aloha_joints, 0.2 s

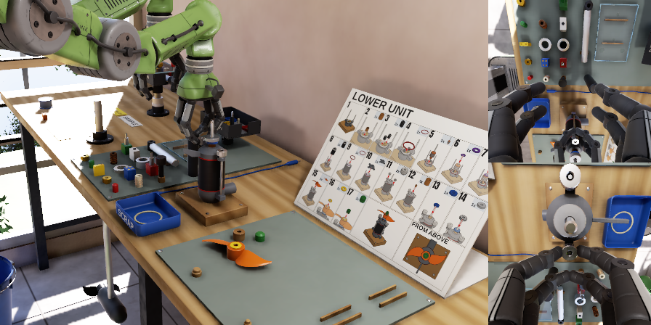R joints -31 37 18 44 138 122 -14, 569 91 151, -1 0 -100, -100 -4 1, 14, tips 18 -15 145, 18 15 146, -18 5 142, -18 -5 142. L joints 5 2 63 49 119 149 -66, 549 240 224, 0 0 -100, 100 0 0, 65, tips 19 41 146, 18 -41 147, -18 -41 147, -18 41 147. Torso joints 817. Base. Camera 20 -906 555, 52 77 -38, 84 -55 4
[0.090, 0.029, 1.096, 0.856, 2.079, 2.600, -1.152, 0.52, 0.019, 0.041, 0.146, 0.018, -0.041, 0.147, -0.018, -0.041, 0.147, -0.018, 0.041, 0.147, -0.533, 0.644, 0.309, 0.769, 2.408, 2.137, -0.244, 0.11, 0.018, -0.015, 0.145, 0.018, 0.015, 0.146, -0.018, 0.005, 0.142, -0.018, -0.005, 0.142, 0.817, 0.000, 0.000, 0.000]

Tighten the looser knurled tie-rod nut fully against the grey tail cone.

[0.090, 0.027, 1.097, 0.857, 2.079, 2.601, -1.152, 0.52, 0.019, 0.041, 0.146, 0.018, -0.041, 0.147, -0.018, -0.042, 0.147, -0.018, 0.041, 0.147, -0.533, 0.640, 0.315, 0.772, 2.402, 2.146, -0.246, 0.12, 0.018, -0.016, 0.145, 0.018, 0.016, 0.146, -0.018, 0.006, 0.141, -0.018, -0.006, 0.142, 0.817, 0.000, 0.000, 0.000]
